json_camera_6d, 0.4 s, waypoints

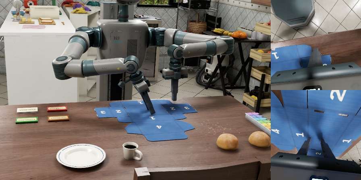R 77 97 1777, 37 84 39, -25 -32 92, 46. L 212 45 1942, 0 94 33, 97 -8 24, 0. Base. Camera 672, 5 -95 -32
{"right": {"position": [0.077, 0.097, 1.777], "rotation": [-0.894, 0.438, -0.091, -0.248, -0.317, 0.915], "gripper": 0.046}, "left": {"position": [0.212, 0.045, 1.942], "rotation": [-0.252, -0.316, 0.915, 0.968, -0.084, 0.237], "gripper": 0.000}, "base": [0.000, 0.000, 0.000]}

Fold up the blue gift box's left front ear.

{"right": {"position": [0.076, 0.112, 1.782], "rotation": [-0.898, 0.431, -0.090, -0.246, -0.323, 0.914], "gripper": 0.046}, "left": {"position": [0.200, 0.052, 1.940], "rotation": [-0.252, -0.324, 0.912, 0.968, -0.084, 0.237], "gripper": 0.000}, "base": [0.000, -0.001, 0.000]}
